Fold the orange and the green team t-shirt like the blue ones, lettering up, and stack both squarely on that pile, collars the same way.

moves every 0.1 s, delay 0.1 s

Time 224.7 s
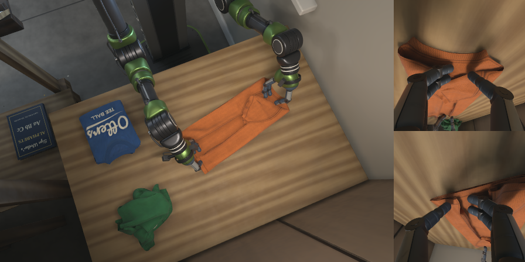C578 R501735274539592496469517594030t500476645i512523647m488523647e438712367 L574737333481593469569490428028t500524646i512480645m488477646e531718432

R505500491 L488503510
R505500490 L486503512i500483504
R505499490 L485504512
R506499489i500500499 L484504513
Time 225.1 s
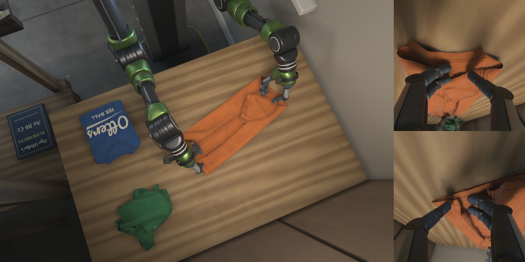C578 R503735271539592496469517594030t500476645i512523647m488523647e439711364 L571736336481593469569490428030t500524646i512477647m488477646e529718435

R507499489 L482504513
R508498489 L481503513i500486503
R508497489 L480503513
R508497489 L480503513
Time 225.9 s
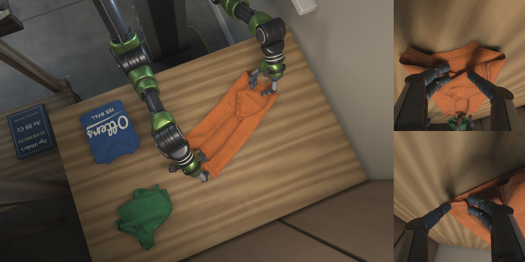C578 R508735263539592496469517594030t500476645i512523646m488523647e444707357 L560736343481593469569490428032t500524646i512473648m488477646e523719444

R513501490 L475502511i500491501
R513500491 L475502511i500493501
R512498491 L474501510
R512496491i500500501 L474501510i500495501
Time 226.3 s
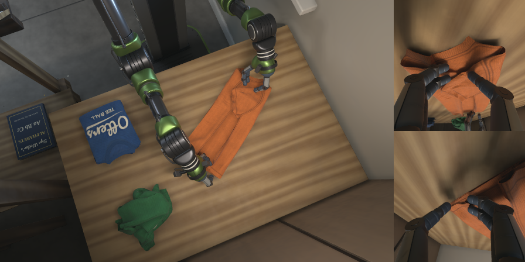C578 R513736260539592496469517594030t500476645i512523646m488523647e446704353 L552736346481593470569491428032t500524646i512472648m488477646e520719450

R513496492 L473500509i500496501
R514497493 L473500508i500497500
R515499493 L472499507i500498500
R515500494 L472499507i500499500
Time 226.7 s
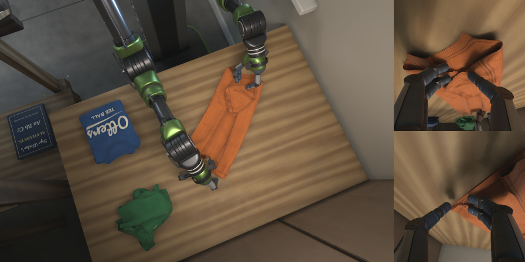C578 R517735257539592496469517594030t500476645i512523647m488523647e449702350 L544736348481593470569491428033t500524646i512471648m488477646e519719455

R516501495 L472499506i500501500
R516501496 L472499505i500504499
R517501497 L472499504i500505499
R516501497 L472500502i500505499
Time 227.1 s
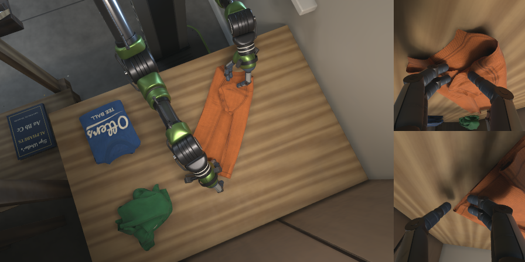C578 R522735255539592496469517594030t500476645i512523647m488523647e452699348 L535735350481593470569491428032t500524646i512473647m488477646e520718459

R516500498i500500499 L472501501
R515498499 L472502501
R515497500 L472502500
R514497501 L472502499
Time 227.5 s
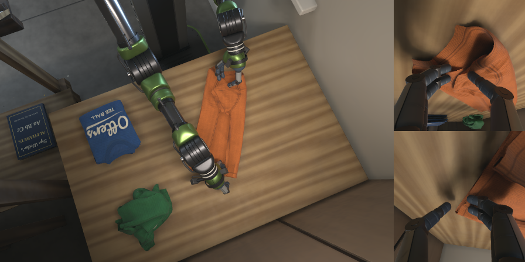C578 R527735254539592496469517594030t500476645i512523646m488523647e455697346 L526736350481593470569491428030t500524646i512477647m488477646e522718460

R514497501 L473502499
R514498502 L473502498
R515500503 L474502498i500499500
R514501503 L475500497
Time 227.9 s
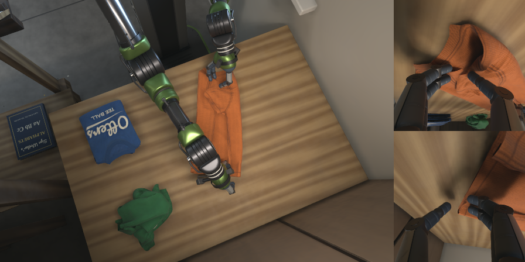C578 R532735255539592496469517594030t500476645i512523646m488523647e458695345 L518736350481593470569491428029t500524646i512479646m488477646e523718459

R513501503 L476498497i500497501
R513500504 L477496497i500496501
R513500505 L478496497i500496501
R513500505 L479497497i500498501
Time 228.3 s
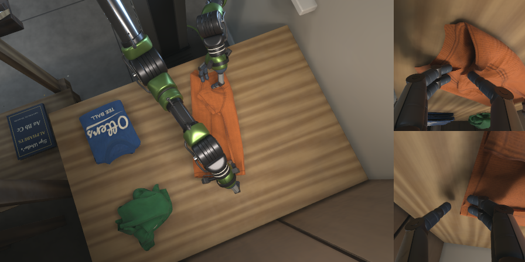C578 R537735256539592496469517594030t500476645i512523646m488523647e460693345 L510736348481593470569491428030t500524646i512477646m488477646e524719456

R512501505 L479499496i500500501
R511501505 L480500495i500501500
R510502506 L481501494
R510501506i500500501 L482501494
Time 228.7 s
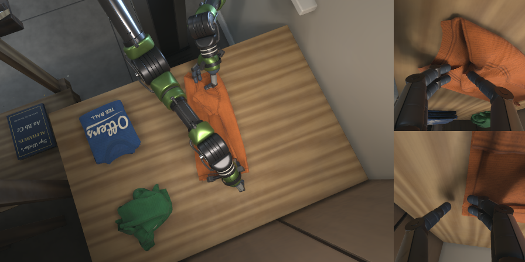C578 R541736257539592496469517594030t500476645i512522646m488523647e462692345 L504736347481593470569491428030t500524646i512476647m488477646e524719453

R509500506i500501501 L483502494
R507499505 L485502495
hold
R502499502i500503501
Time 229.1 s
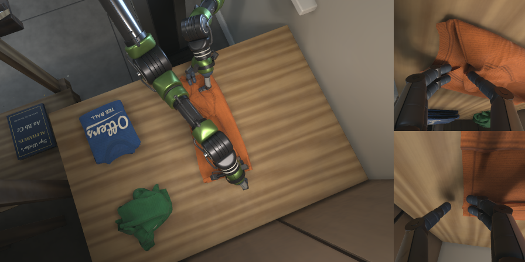C578 R543736258539592496469517594029t500476645i512521646m488523647e463692346 L499736345481593470569491428030t500524646i512478646m488477646e523719449

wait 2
Ri500503501
hold
Li500498501
hold
Ri500503501
Lt500502500i500496501m500499500
R499496501500500501500 L499496500501499499500t500507500i500490501m500494500
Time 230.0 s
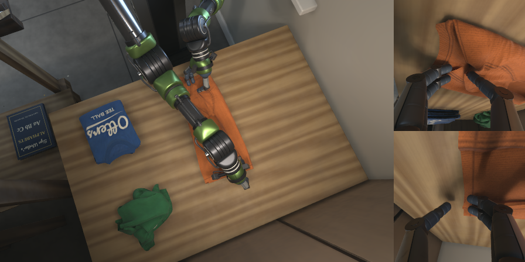C578 R544736259539592496469517594030t500476645i512523647m488523647e464692346 L498736345481593470569491428030t500524646i512478646m488477646e523719449

R499491501500500502500 L499491500502498499500t500508499i500489500
R498486501500499504500 L500486500503497499500t500507500i500489500
R498484501500499505500i500501500 L500484502504496499500t500502500i500498500
R496486501501499506500i500499499 L500485502504496498500t500499500i500502500
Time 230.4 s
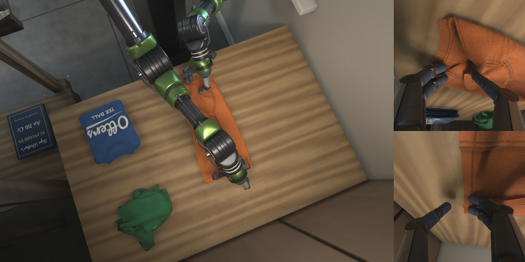C578 R543732259536593496468516593031t500476645i512525647m488523647e464691345 L498733344483594472571492430046t500532645i512467647m488471646e522719446

R494489501501500508500i500498499 L501487502504496498500t500498500
R490490500501501509500 L502489502505495497500
R486491500501502510500 L502491501505493496500i500502500
R480491499501502510500 L502492502505492495500i500501500
